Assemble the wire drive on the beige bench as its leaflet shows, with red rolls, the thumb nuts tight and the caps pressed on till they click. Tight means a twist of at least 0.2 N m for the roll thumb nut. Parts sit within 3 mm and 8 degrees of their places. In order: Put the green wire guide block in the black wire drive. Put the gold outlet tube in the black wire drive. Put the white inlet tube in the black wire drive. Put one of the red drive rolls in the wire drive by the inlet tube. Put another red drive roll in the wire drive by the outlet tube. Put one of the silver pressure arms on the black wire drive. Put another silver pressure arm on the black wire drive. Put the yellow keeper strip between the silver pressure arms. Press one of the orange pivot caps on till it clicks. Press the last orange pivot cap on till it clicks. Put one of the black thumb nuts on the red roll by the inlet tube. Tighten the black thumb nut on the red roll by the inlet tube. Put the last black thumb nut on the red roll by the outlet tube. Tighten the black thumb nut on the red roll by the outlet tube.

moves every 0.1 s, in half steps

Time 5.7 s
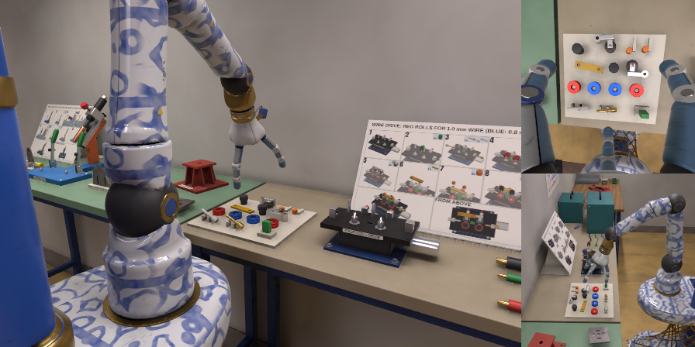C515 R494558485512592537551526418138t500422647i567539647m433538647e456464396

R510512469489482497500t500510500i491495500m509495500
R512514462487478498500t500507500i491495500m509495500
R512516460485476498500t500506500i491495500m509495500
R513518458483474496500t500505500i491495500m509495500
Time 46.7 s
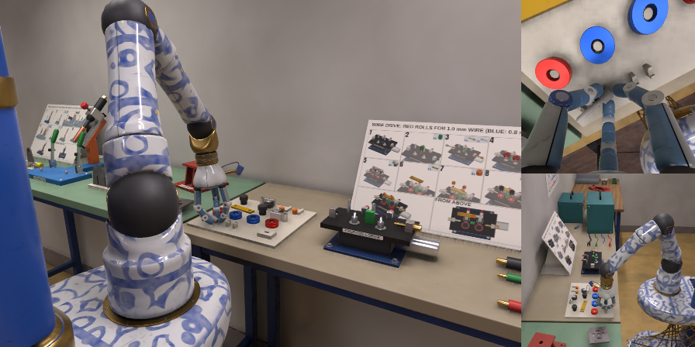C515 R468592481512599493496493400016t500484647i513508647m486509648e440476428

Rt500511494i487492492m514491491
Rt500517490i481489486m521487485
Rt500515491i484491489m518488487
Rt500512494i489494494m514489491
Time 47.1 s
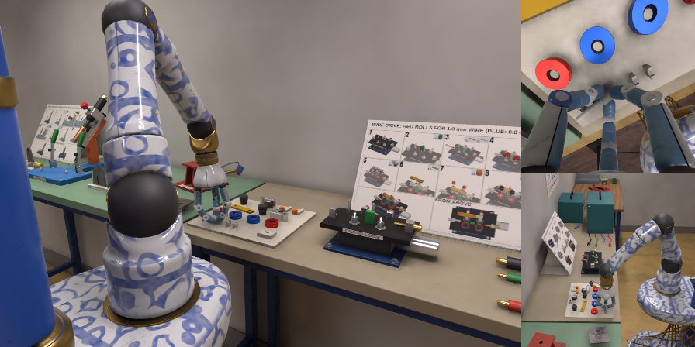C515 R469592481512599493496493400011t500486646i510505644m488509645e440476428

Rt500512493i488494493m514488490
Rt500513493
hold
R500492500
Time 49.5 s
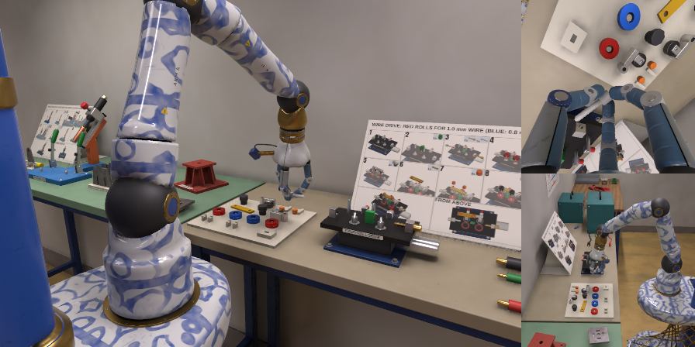C515 R520573469497598520538483591010t500486645i509505643m488508645e464469412

R573520488494420527500i484492490m521481483
R556528490500442524500
R529538493502470511500
R507532496503490503500
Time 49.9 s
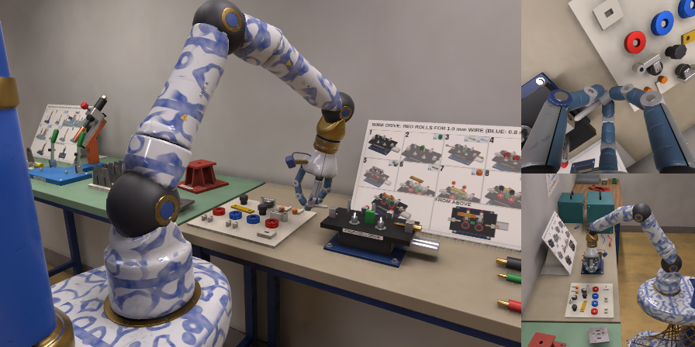C515 R529579467477596514506487599010t500486645i509505643m488507645e481479424

Rt500517490i487493492m518482485
R500502500t500514493i492496496m514484489
hold
hold
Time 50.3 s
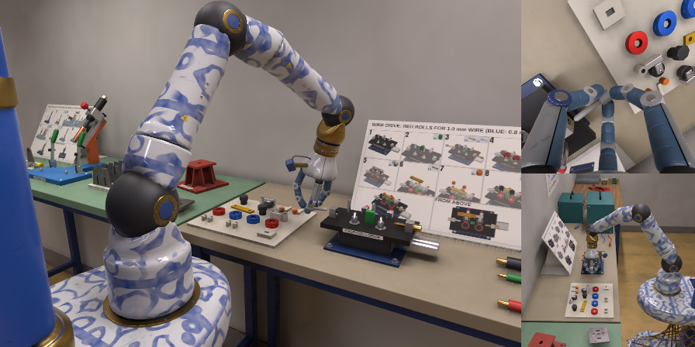C515 R529580467477596514506486599011t500485646i509505644m487507645e482479424

R501500499501500501500t500515492
R503498497503500506500
R503498497504500507500
R503498497505502509500
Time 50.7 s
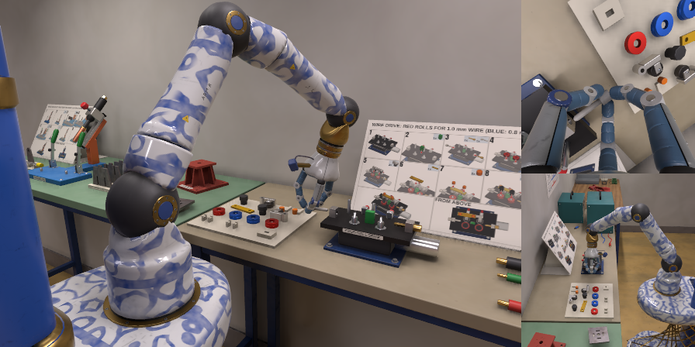C515 R530580466473595517506484599011t500485646i509505644m487507645e483480424

R504498496
R507498496503500503500
R507500496
R509500495i493496496
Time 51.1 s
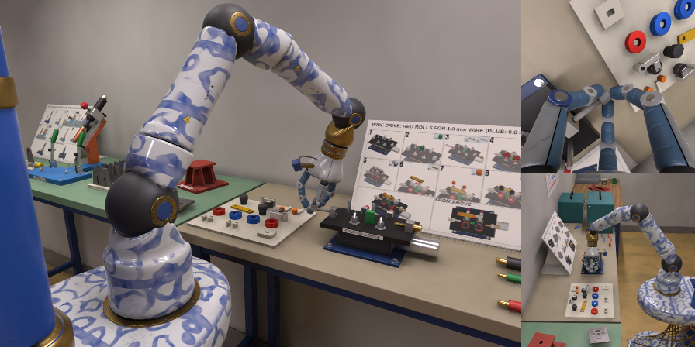C515 R531580465471594518507483598011t500485646i509505644m487507645e486481423

R509500495
R507500493
R507500493
R510498493
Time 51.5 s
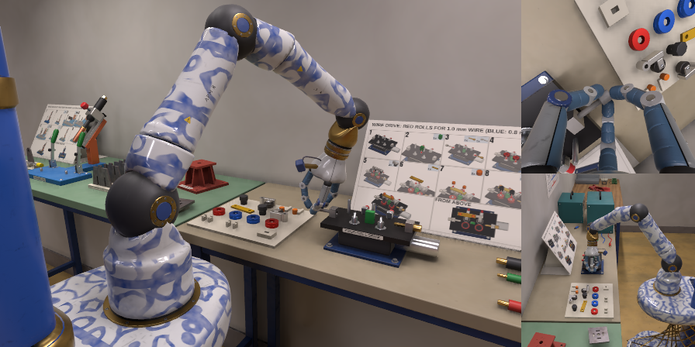C515 R533580464471594518507483598011t500485646i509505644m487507645e487481423

R510498493
R510500493
R509500495
R509498495t499516491i494496497m514484488
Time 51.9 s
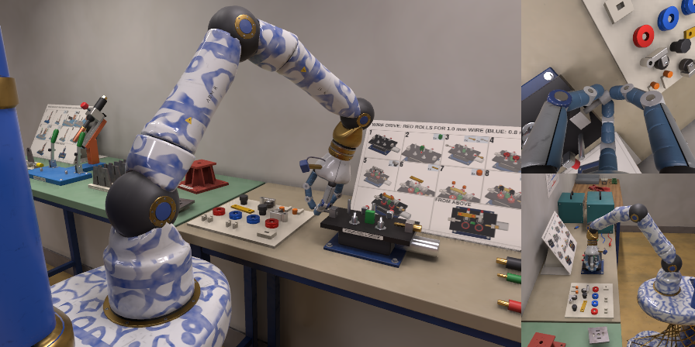C515 R535580463471594518507483598011t500485646i509505644m487507645e488482423

R510498493
R510500493
R509500495
R509498495
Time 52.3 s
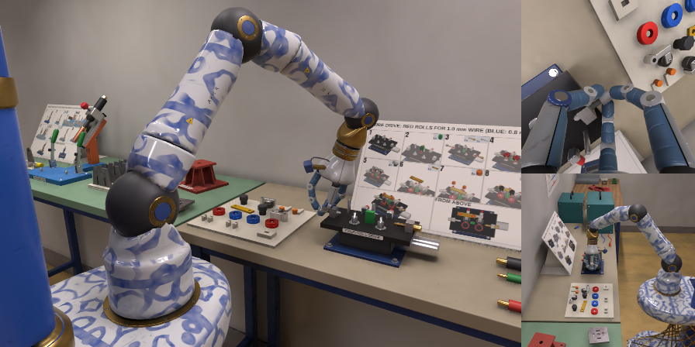C515 R537580462471594518507483598011t500485646i510505644m487507645e489482423

R510498493t499517491i493496497m515483488
R510500493t499517490i492496496m516483487
R510500493t499518490i492495496
R509498495m517482485
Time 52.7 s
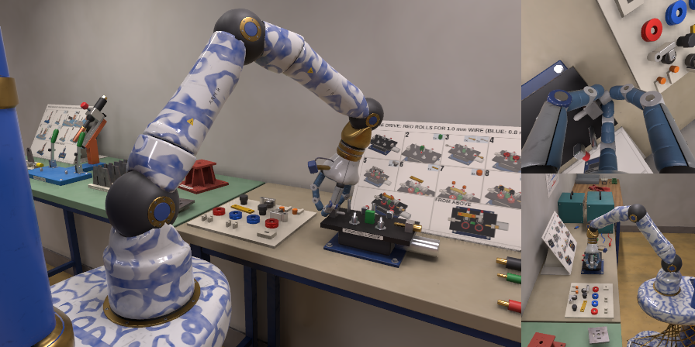C515 R539580460471594518507483598011t500485645i509505644m487507645e490483423

R509498495t499519489i491494495m518482485
R509498495t499520488i490494494m519481484
R506498495t499521487i488493492m521480482
R500500500i487492492
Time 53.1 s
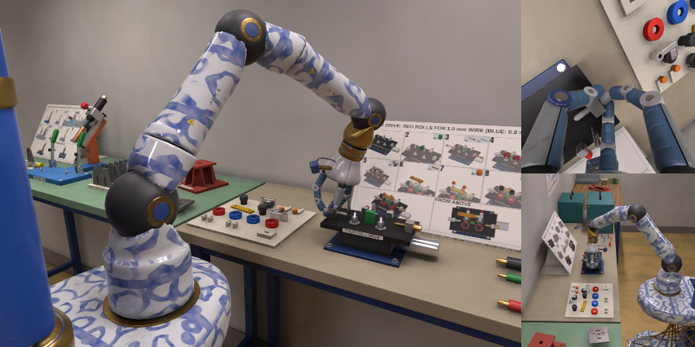C515 R540580460471594518507483598010t500486645i509505644m487507645e491483423

Rt499520488
Rt499520488i488493493m522480481
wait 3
Rt499515492i492495495m517487488
Rt500504498i498498499m505495497
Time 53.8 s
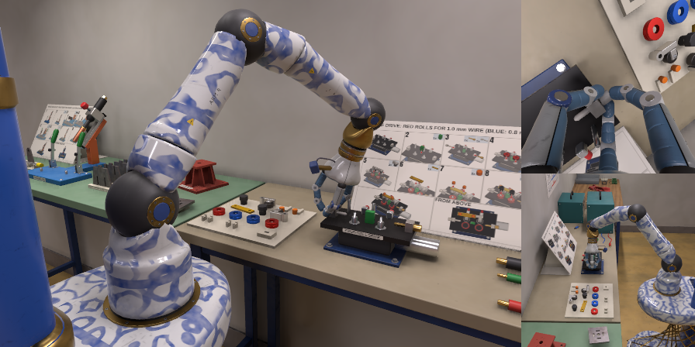C515 R540580460471594518507483598010t500485645i509505644m488508645e491483423

Rt500499500i501500500m499500500
Rt500499500i501501500m499500500
Rt500498500i501501500m499500500
Rt500498500i502501500m498500500
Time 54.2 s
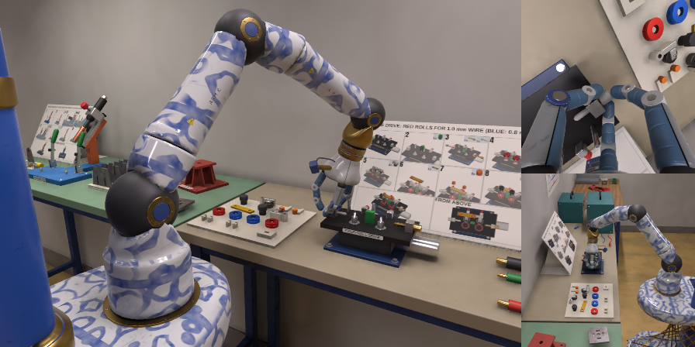C515 R540580460471594518507483598015t500484645i511506644m486509646e491483423

Rt500495500i503502500m497501500
Rt500495500m496501499
R501500499t500495500m496501499
Rt500495501m497501500
Rm497501500
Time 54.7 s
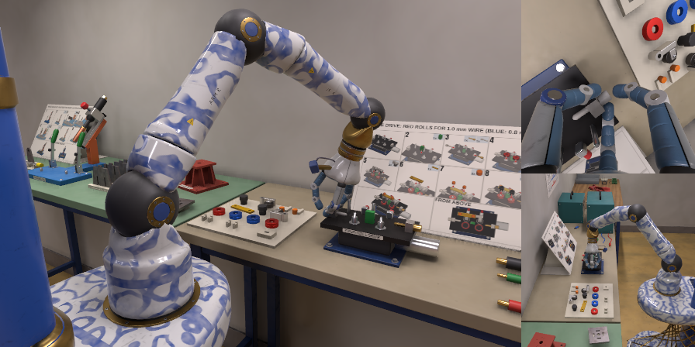C515 R540580460471594518507483598020t500481644i513508644m483510645e491483423

R501500499m498501501
Rt500496502
R500498500
R499496501
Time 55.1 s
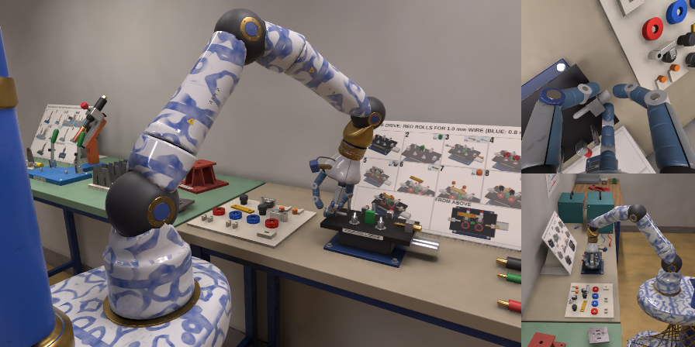C515 R540579460471594518507483598023t500479645i514508644m481511645e491483423

Rm501500500
Rt500500501i501500500
Rt500501500i504502501
Rt500502500m500500501
hold
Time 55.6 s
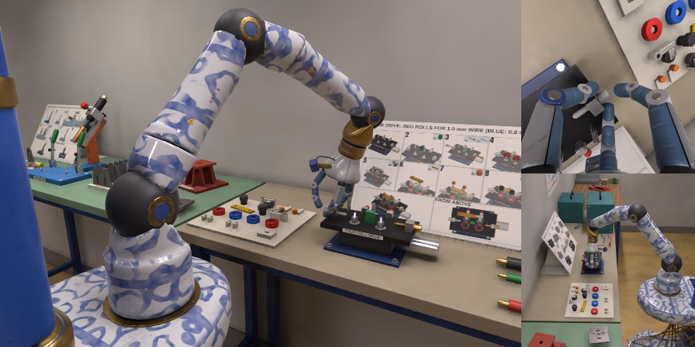C515 R540579460471594518507483598025t500478646i515509645m482511645e491483422

Rt500501500i502501501
R499496499t500499500i502501501m499500500
R499482499i502501501
R491468505499504496500t500496500i504503500m497502500
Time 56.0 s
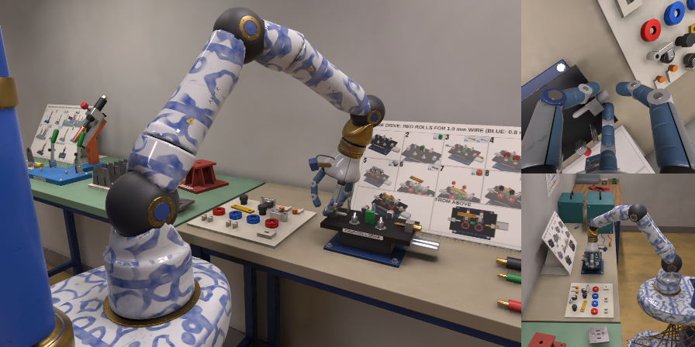C515 R540578460471594518507483598027t500478646i518510646m481511646e490482422

R464466519498518480500t500493500i507504500m494504500
R429470535499534466500
R403478545506552459500
R391486550513564461500t500498500
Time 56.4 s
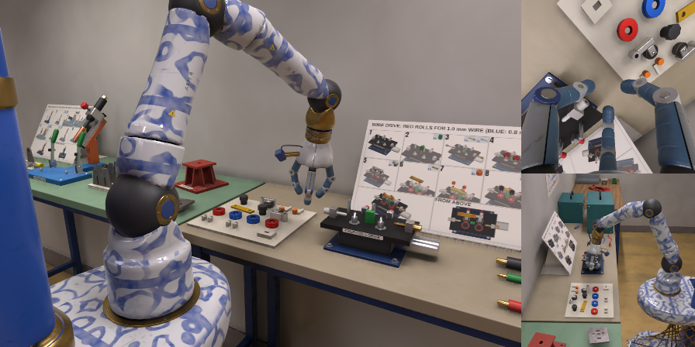C515 R527572467497597523527478594041t500471646i524514646m476514646e470470413

R390492551520570477500
R392498554526572496500
R392504557523574517500
R389506560515576535500
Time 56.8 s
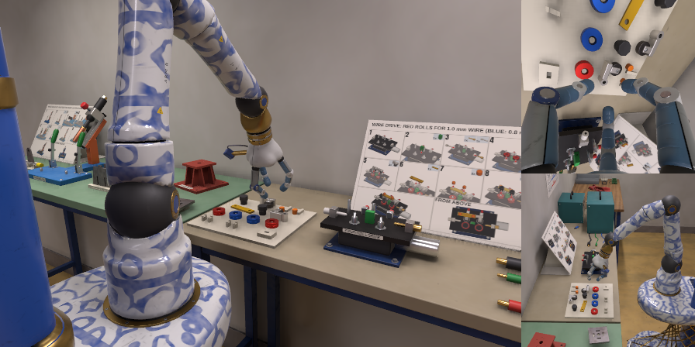C515 R504571480518592534569463562042t500470646i525514646m475515646e457466403

R391510561499574544500e471510548
R389518562485574546500
R392528562470568538500
R399540559459558526500
